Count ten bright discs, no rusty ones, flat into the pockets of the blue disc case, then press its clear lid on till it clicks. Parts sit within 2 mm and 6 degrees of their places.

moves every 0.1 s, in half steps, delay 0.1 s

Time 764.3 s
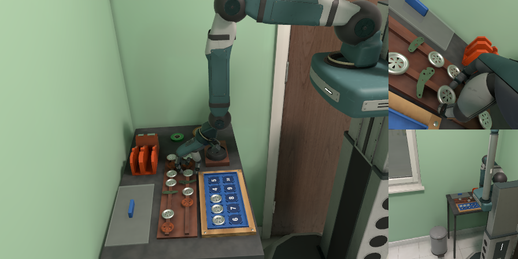C531 R485675475498600498401499511020t515522624i516572625m506544572e525535476

R500498500m500500497
R500492500m500500497
R504484498m500500497
R510468490500498500500t501505499i501495499
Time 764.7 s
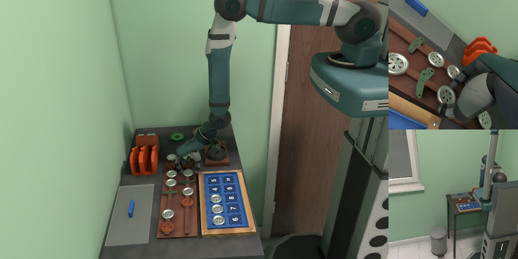C531 R485674475498600498401499511020t515523624i515571625m507544569e525534476

R522454477500496500500
R540456460500492500500
R554466448500488500500
R560484440500484500500
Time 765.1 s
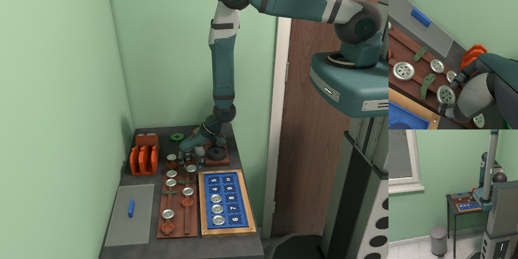C531 R490666470498600498400498507019t515523624i515571625m507544567e527526473

R563500436500482500500
R559518441499484498500
R551532447499486498500
R534540463500490500500
